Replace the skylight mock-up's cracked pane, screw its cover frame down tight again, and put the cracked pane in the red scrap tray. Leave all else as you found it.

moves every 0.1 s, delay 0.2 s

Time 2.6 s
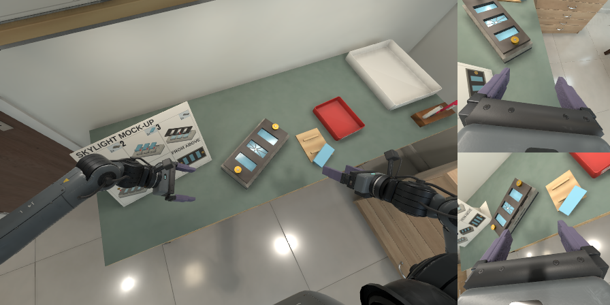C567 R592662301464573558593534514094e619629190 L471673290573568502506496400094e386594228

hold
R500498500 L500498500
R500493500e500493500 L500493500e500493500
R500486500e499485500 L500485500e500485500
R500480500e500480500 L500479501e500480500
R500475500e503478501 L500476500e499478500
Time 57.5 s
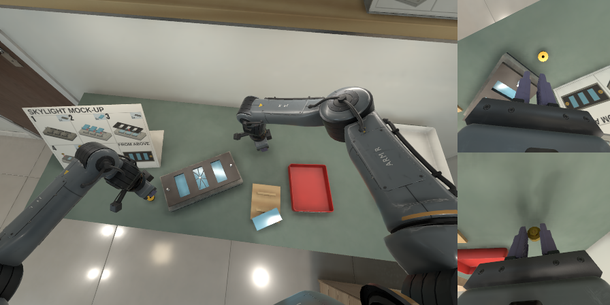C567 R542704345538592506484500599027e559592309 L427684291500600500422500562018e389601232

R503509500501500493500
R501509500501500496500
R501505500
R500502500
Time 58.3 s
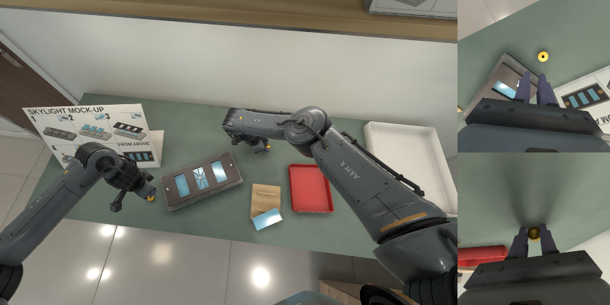C567 R544708346552585508484500599027e548599305 L427684291500600500422500562018e389601232

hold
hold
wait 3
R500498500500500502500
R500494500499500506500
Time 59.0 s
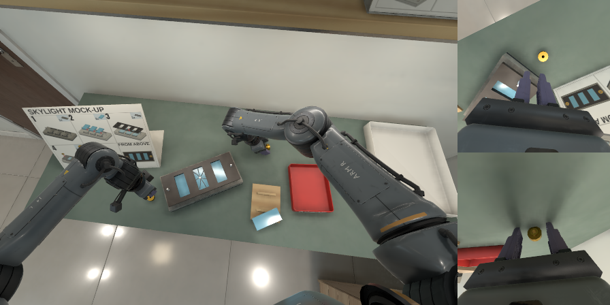C567 R544708346552585508484500599050e548599305 L427684291500600500422500562018e389601232

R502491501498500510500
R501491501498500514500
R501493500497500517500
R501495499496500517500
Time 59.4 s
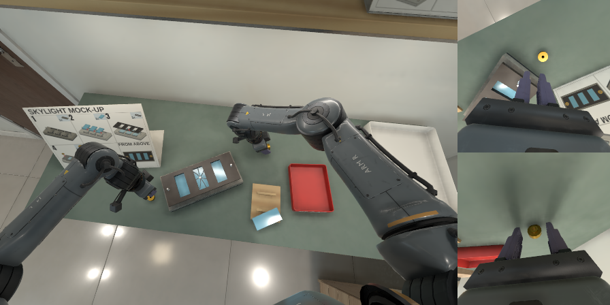C567 R545705346545589507484500599050e556594308 L427684291500600500422500562018e389601232

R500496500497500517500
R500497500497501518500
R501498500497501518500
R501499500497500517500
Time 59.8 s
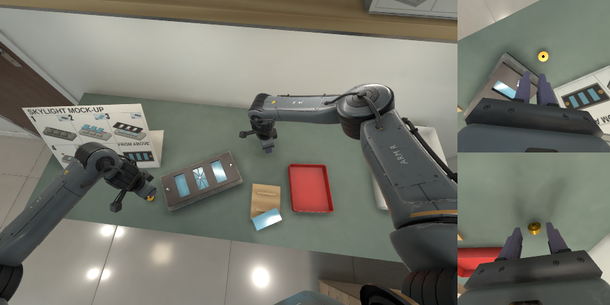C567 R545703345518598503484500599050e581587310 L427684291500600500422500562018e389601231

R501499500497499517500
R501499500497500517500
R501499500497500517500
R501499500497500517500
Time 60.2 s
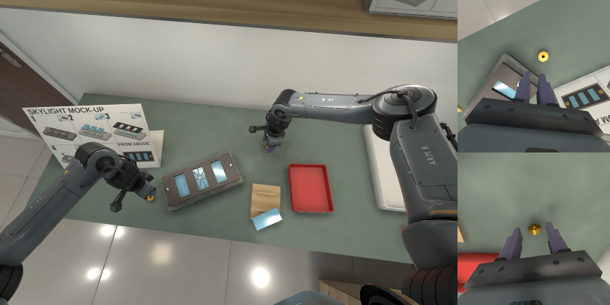C567 R545702346491600499484500599050e596586307 L427684291500600500422500562018e389601231

R501499501497500518500
R501499501497500518500
R501499500497500517500
R501500500497500517500
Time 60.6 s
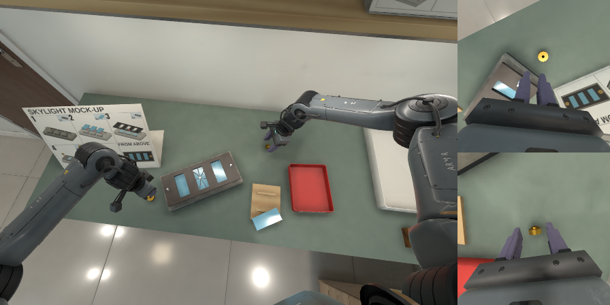C567 R545701346465594495484500599050e605588302 L427684291500600500422500562018e389601231

R501500500497500517500
R501500500497500517500
R500499500497500517500
R500499500497500517500
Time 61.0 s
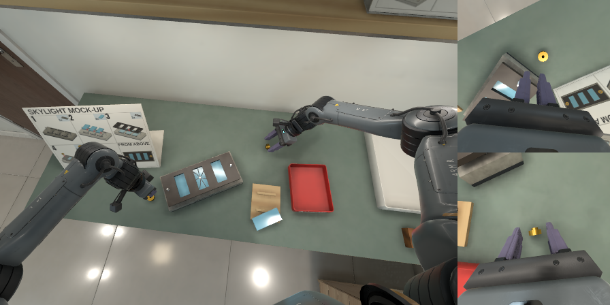C567 R546701346442581491484500599050e609593298 L427684291500600500422500562018e389601231

R501500500497500516500
R501501500497501515500
R500500500498501512500
R500500500499500508500
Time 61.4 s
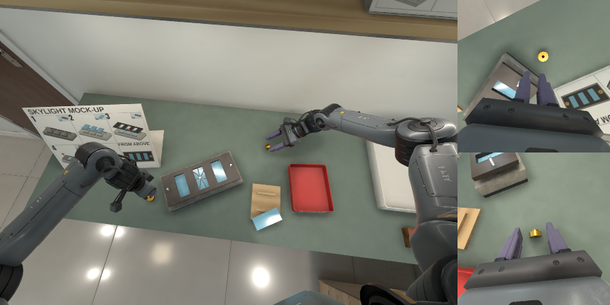C567 R546701346424564487484500599050e607601296 L427684291500600500422500562018e389601232

R500500500500500505500
R500500500
hold
hold
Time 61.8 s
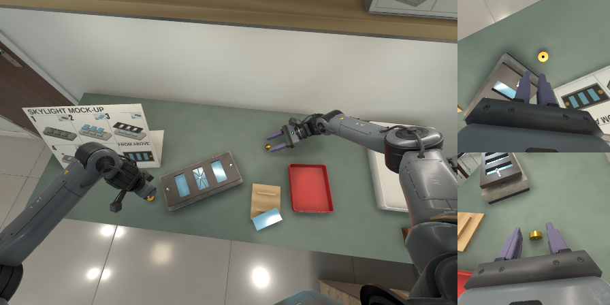C567 R546701346417555487484500599050e606604294 L427684291500600500422500562018e389601232

hold
hold
R500507501
R501513501
R500513500
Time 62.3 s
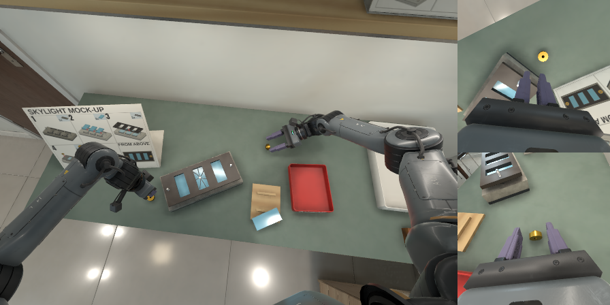C567 R546701346417555487485500599050e605605295 L427684291500600500422500562018e389601232

R500511500
R500506500
hold
hold
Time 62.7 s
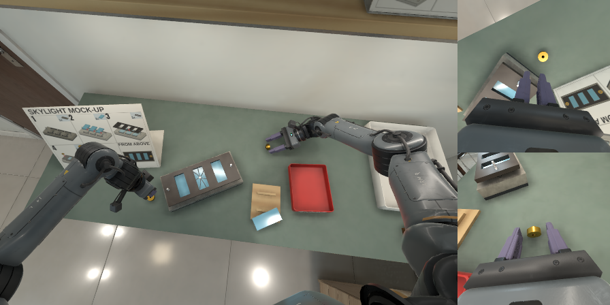C567 R547706346417555487484500599050e601609294 L427684291500600500422500562018e389601232

R500500500500500500469
R500501500
hold
hold
hold
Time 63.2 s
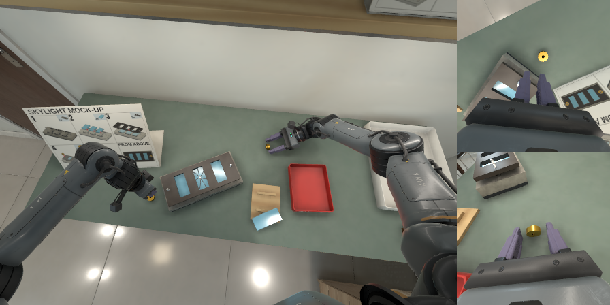C567 R546707346417555487484500599050e601609294 L427684291500600500422500562018e389601232

hold
hold
hold
hold
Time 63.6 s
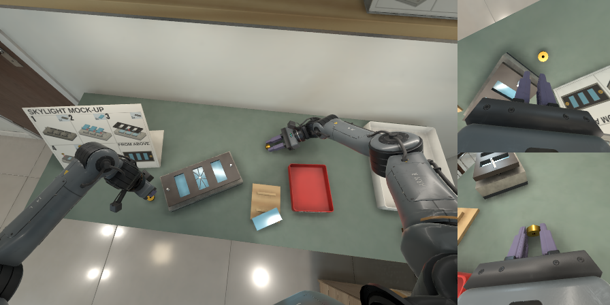C567 R546707346417555487484500599027e601609294 L427684291500600500422500562018e389601232

hold
R500495500500500496500
R500490500501500491500
R500489500502500487500
R501492499503500484500
R500496497503501483500
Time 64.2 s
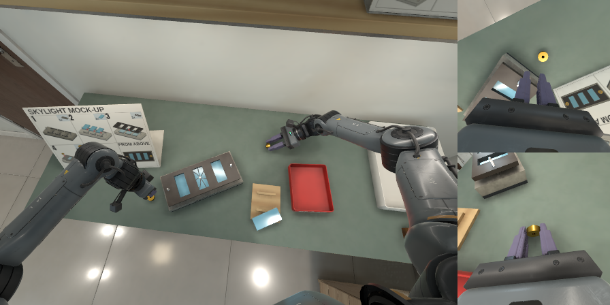C567 R547704346425565488485500599027e606601296 L427684291500600500422500562018e389601232

R500498497503501482500
R501500497502500482500
R501500497502500482500
R500501496503501482500
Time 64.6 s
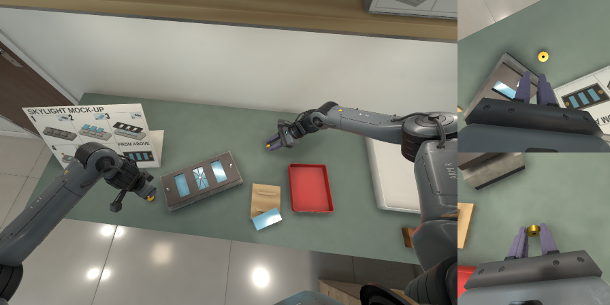C567 R547703345445583492486500599027e609592298 L427684291500600500422500562018e389601232

R500501497503501482500
R501501497502500483500
R500500498502500483500
R500501497502501482500
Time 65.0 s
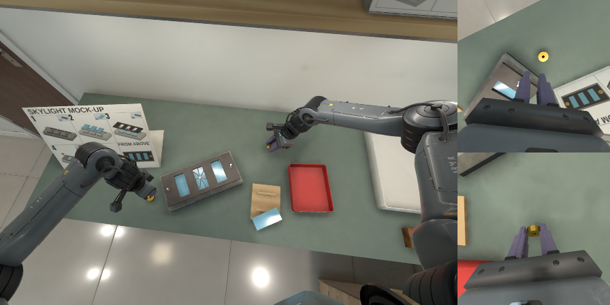C567 R547703343469595496487500599027e605588302 L427684291500600500422500562018e389601232

R500501497503501482500
R500501497503501482500
R501501496502501482500
R500500497502501482500
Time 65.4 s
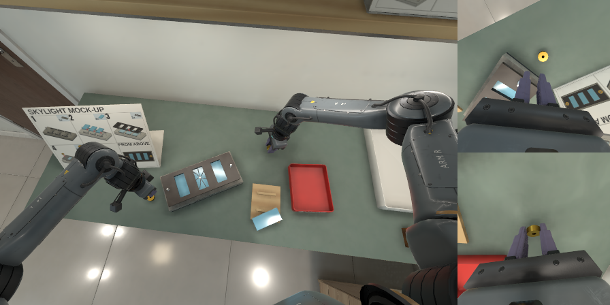C567 R548704342496600500488500599027e595587307 L427684291500600500422500562018e389601232

R500501497502500482500
R501502497502500482500
R501501496502501482500
R501502496502501482500
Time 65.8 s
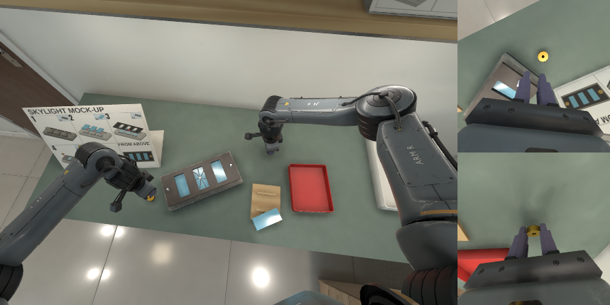C567 R548704341523597503489500599027e579589310 L427684291500600500422500562018e389601232

R500503497502501483500
R500504498502501485500
R500506498501500488500
R500508498501500492500
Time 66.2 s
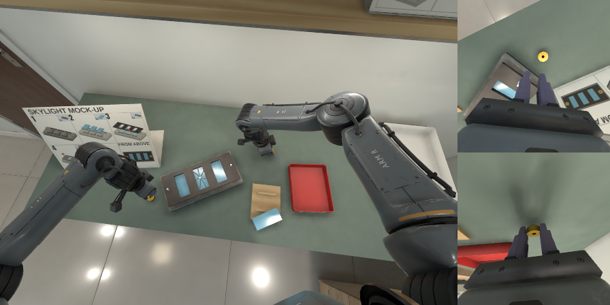C567 R548705340547588505490500600027e560594309 L427684291500600500422500562018e389601232

R500508499501500496500
R500505500
hold
hold
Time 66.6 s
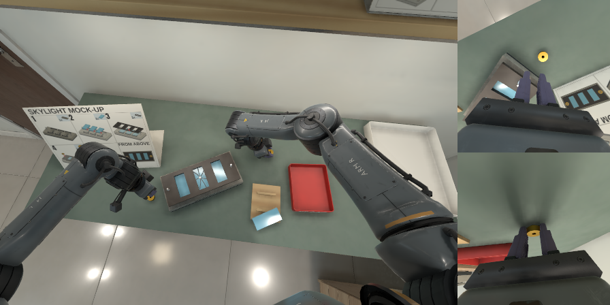C567 R548708339554584506490500599027e553599306 L427684291500600500422500562018e389601232

hold
R500501500500500500525 L500500500500500500538
hold
hold
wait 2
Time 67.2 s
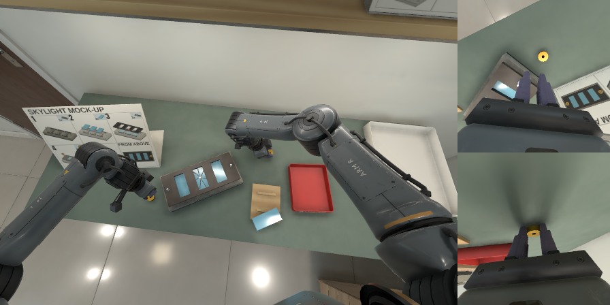C567 R548708339554584506490500600027e553599306 L427684291500600500422500562030e389601232

hold
R499494500500502502500 L502500501501503500500
R498482500499504504500 L504499502502507501500e497492503
R498476500499507507503 L507499502504511502500e496486505
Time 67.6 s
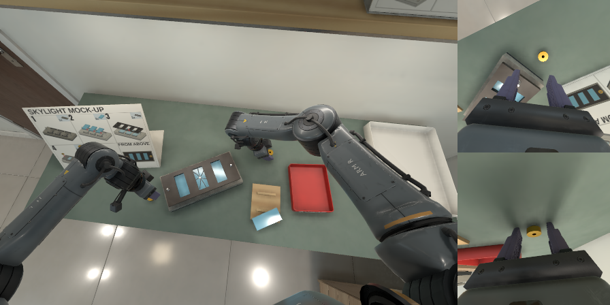C567 R548708339554584505490500600052e554598306 L427684291500600500422500563056e389601232

R496477500500511510500 L508499503505514503500e496486504
R495481499500513512506 L510499503505516503500e498486506
R494486500500513512500 L511499503505518504500e499486507
R494489501501512512500 L512498504506520505500e500489506
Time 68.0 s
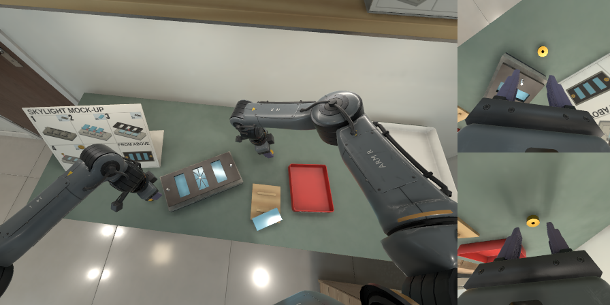C567 R546698339543590499504499600058e566589311 L430683292497600507435493576056e388594234

R493492500502512512500 L512498504506521506500
R494493500502513512505 L513499504506521506500
R494493501503513512500e529493498 L513500504506521506500
R494494502503512512503e529493496 L513499504505520508500
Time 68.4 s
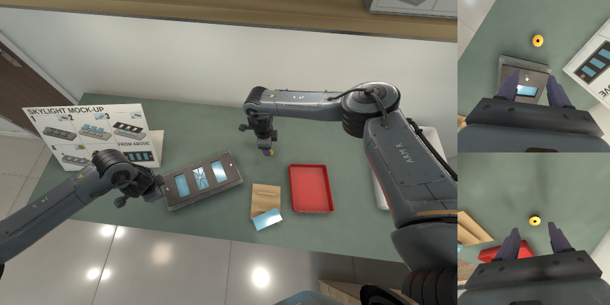C567 R543693339525597495523499597063e579586311 L436682294493598517463481591056e388591236

R494494501504512512500 L513499504505520509500
R494495502505513512500 L513499505505521509500
R494495502505513512500 L512500504505520509500
R494495502506512511500 L512500504505519509500
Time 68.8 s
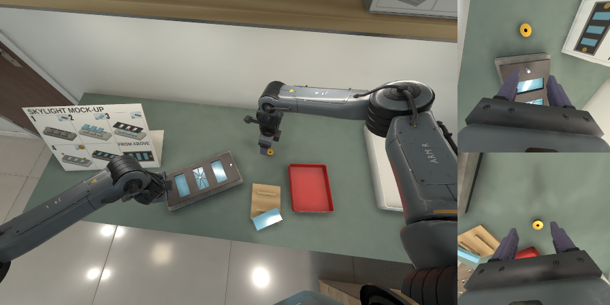C567 R541690340506600498541499591066e592584308 L441682295488595528496471596056e391591239

R494495503506512511500 L512500504504519510500
R494495503507513510500 L512500504504520511500
R495494504508513510500 L513501504504520512500
R495494503508512510500 L513501503504518512500e514496515
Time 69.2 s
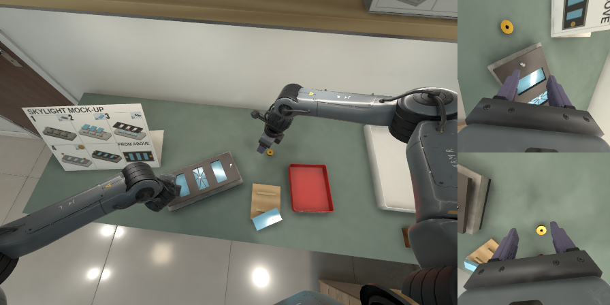C567 R538688341490599508559500581066e603585304 L447682297484591539530466589056e394591243

R496494503508512509500 L513501504503518512500e514496515
R495494504509512509500 L512500505503518513500
R495494504509512509500 L512501504503518514500
R496494504509513508500 L512501503503517514500
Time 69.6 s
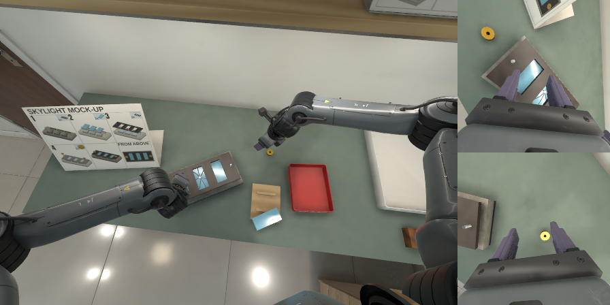C567 R536685343479595523573500568066e612586298 L453683299481585549560471574056e400590249

R497494504510513507500 L512501504502515514500
R496493504511512507500 L511502504502514513500
R497493505511512507500 L510502503502513512500
R497494504510512506500 L508501502502511511500
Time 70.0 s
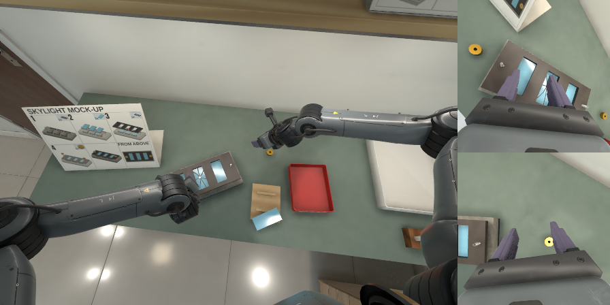C567 R534682344475587542585500552066e617587294 L458683301477578558582483555056e408590255

R497494503510511505500 L507501502501509509500
R498495503509509503500 L506501501500507507500
R499497502506506502500 L505500501501506506500
R499497501503503502500 L503501501501504504500
